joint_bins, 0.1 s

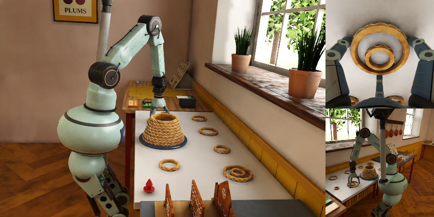R joints -42 37 123 -18 16 -1, 278 277 814, 0 0 -100, 51 86 0, 128, tips 0 -73 147, 63 36 147, -62 35 147. Torso joints 289. Base. Camera 134 -1335 1359, 10 96 -28, 99 -9 5

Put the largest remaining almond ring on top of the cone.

128 125 129 130 130 126 202 128 128 128 128 128 128 128 128 128 128 128 128 128
